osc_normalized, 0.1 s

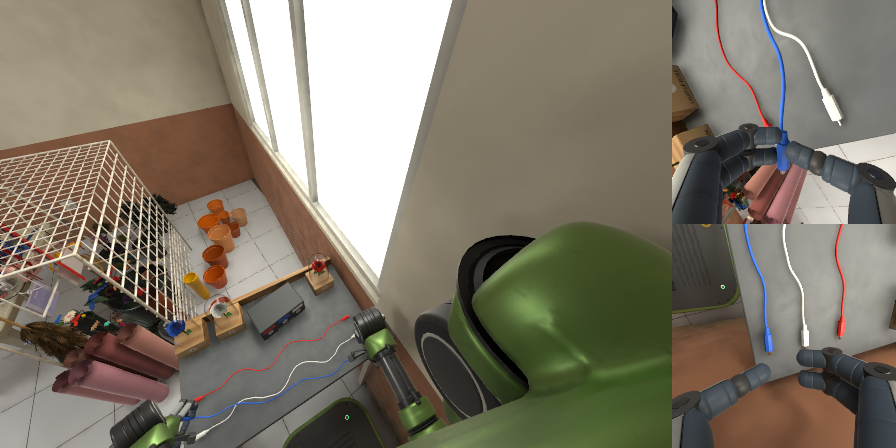R 265 -256 879, 32 -7 -95, 95 0 32, 24, tips 0 -21 129, 12 20 131, -12 20 131. L 370 321 854, 37 -21 -91, -74 52 -42, 3, tips 0 9 123, 12 -10 129, -12 -11 130. Base. Camera 99 -41 1761, 61 -35 -72, -50 -87 0

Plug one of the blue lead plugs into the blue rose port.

[0.003, 0.001, 0.000, 0.000, 0.000, 0.000, 0.61, 0.000, 0.000, 0.000, 0.000, 0.000, 0.000, 0.000, 0.000, 0.000, 0.136, -0.026, 0.006, -0.049, -0.022, -0.260, 1.00, 0.000, 0.000, 0.000, 0.000, 0.000, 0.000, 0.000, 0.000, 0.000, 0.000, 0.000, 0.000]
